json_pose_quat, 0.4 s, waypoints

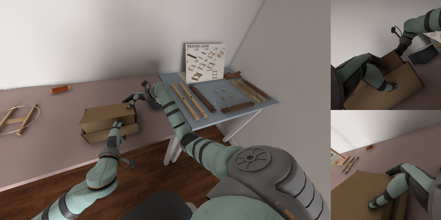R 607 -141 101, -13 92 -38, 91 -4 -41, 81, tips 16 -10 103, 18 88 105, 3 89 105. L 474 -78 88, 57 -48 -67, -69 15 -71, 44, tips 13 -10 105, 17 -68 106, 4 -67 105. Base. Camera 176 -49 531, 52 -44 -73, -54 -83 11
{"right": {"position": [0.607, -0.141, 0.101], "rotation": [0.493, -0.671, -0.487, -0.262], "gripper": 0.081, "thumb": [0.016, -0.010, 0.103], "index": [0.018, 0.088, 0.105], "middle": [0.003, 0.089, 0.105]}, "left": {"position": [0.474, -0.078, 0.088], "rotation": [0.109, -0.518, 0.751, -0.394], "gripper": 0.044, "thumb": [0.013, -0.010, 0.105], "index": [0.017, -0.068, 0.106], "middle": [0.004, -0.067, 0.105]}, "base": [0.000, 0.000, 0.000]}

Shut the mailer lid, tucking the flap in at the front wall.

{"right": {"position": [0.601, -0.140, 0.091], "rotation": [0.411, -0.656, -0.553, -0.307], "thumb": [0.009, -0.009, 0.101], "index": [0.018, 0.089, 0.104]}, "left": {"position": [0.441, -0.070, 0.104], "rotation": [0.109, -0.517, 0.751, -0.395], "gripper": 0.046, "index": [0.017, -0.069, 0.106], "middle": [0.004, -0.068, 0.105]}}
